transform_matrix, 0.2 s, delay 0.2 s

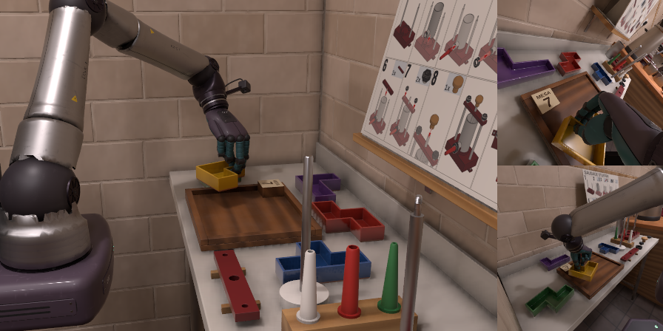R 418 334 85, -2 0 -100, 43 -90 -1, 0, tips 14 41 124, 21 54 125, 5 53 125, -10 33 65, -21 41 53. Base. Camera 238 -846 457, 17 94 -29, 98 -18 0
matrix: 0.903 0.430 -0.019 0.418 0.430 -0.903 -0.001 0.334 -0.018 -0.008 -1.000 0.085; gripper: 0.000; thumb: 0.014 0.041 0.124; index: 0.021 0.054 0.125; middle: 0.005 0.053 0.125; ring: -0.010 0.033 0.065; little: -0.021 0.041 0.053
base: 0.000 0.000 0.000

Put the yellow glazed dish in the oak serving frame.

matrix: 0.997 0.068 -0.042 0.399 0.068 -0.998 -0.007 0.318 -0.043 0.004 -0.999 0.061; thumb: 0.019 0.071 0.107; index: 0.020 0.039 0.118; middle: 0.005 0.039 0.116
